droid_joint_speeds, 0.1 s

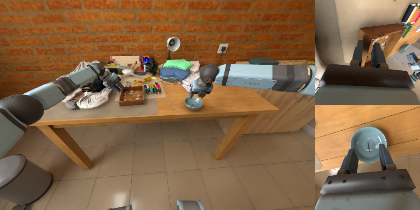R joints 95 47 -101 104 -112 71 -113, 658 -263 96, 42 -3 -91, -8 -100 0, 51. L joints 78 20 -77 38 111 -75 16, 836 201 47, 3 -59 -81, 4 -81 59, 22. Torso joints 124. Camera 152 -6 454, 77 -6 -64, -7 -100 0

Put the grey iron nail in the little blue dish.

[0.13, 0.10, 0.06, 0.23, 0.08, 0.16, 0.07, 0.46, 0.17, 0.10, -0.20, 0.16, 0.20, -0.02, 0.12, 0.73, -0.005]
